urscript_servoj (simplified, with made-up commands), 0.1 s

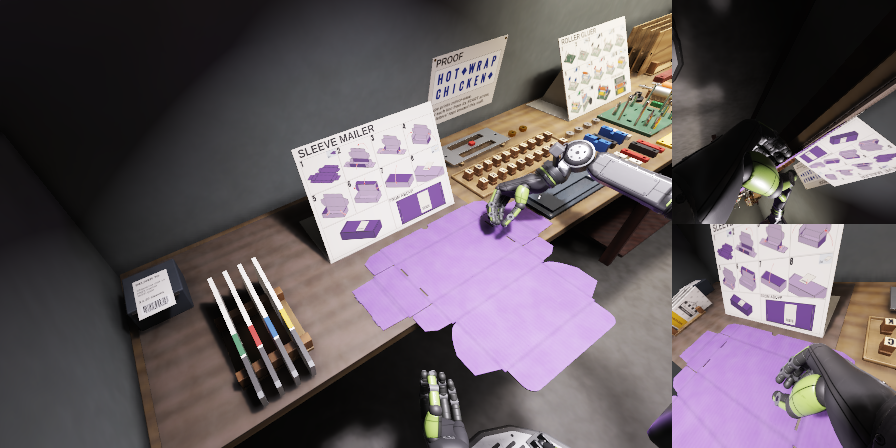R joints 27 36 -19 77 82 -70 9, 506 -211 871, -31 67 -67, 95 22 -22, 10, tips 15 34 124, 21 59 126, 4 60 125, -12 60 122, -28 62 109. L joints 38 53 -125 101 -88 -67 -40, 321 186 814, 76 -48 44, -37 24 90, 20, tips 15 -30 124, 21 -65 126, 4 -64 125, -12 -65 122, -28 -67 109. Torso joints 469. Base. Camera 156 445 1495, 64 -34 -69, -52 -85 -7
right: servoj([0.4728, 0.6322, -0.3381, 1.3488, 1.4312, -1.2187, 0.1631])
right: rq_move(228)
right: set_thumb([0.015, 0.034, 0.124])
right: set_index([0.021, 0.059, 0.126])
right: set_middle([0.004, 0.060, 0.125])
right: set_ring([-0.012, 0.060, 0.122])
right: set_little([-0.028, 0.062, 0.109])
left: servoj([0.6567, 0.9312, -2.1777, 1.7621, -1.5285, -1.1760, -0.7018])
left: rq_move(202)
left: set_thumb([0.015, -0.030, 0.124])
left: set_index([0.021, -0.065, 0.126])
left: set_middle([0.004, -0.064, 0.125])
left: set_ring([-0.012, -0.065, 0.122])
left: set_little([-0.028, -0.067, 0.109])
set_torso([0.469])
set_base([0.000, 0.000, 0.0000])

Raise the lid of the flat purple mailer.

right: servoj([0.4830, 0.6160, -0.3456, 1.3161, 1.4359, -1.2236, 0.1433])
right: set_index([0.021, 0.060, 0.126])
right: set_little([-0.028, 0.061, 0.109])
left: servoj([0.5641, 0.7523, -2.1663, 1.4386, -1.6602, -1.2965, -0.5259])
set_base([0.000, 0.000, -0.0001])
